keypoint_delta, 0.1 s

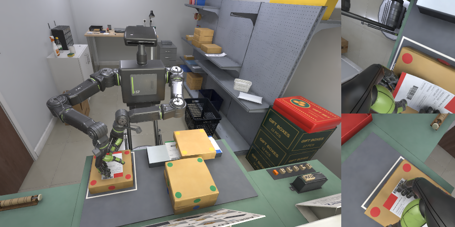R -227 704 523, 65 76 7, -72 64 -26, 79, tips 15 -1 125, 21 94 125, 4 93 125, -12 94 122, -27 96 107. L -271 713 625, -36 67 -65, 5 -68 -73, 29, tips 15 -25 124, 21 -68 125, 4 -69 125, -12 -69 121, -28 -70 110. Base. Camera 1612, 4 57 82, 100 -6 0

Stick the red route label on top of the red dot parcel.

R499507500504494502498502500t500500500i501503499m500506500r499506499l500500500 L500500502500497496500503503t500501500i500500500m500499500r500499501l500500500 B500500500
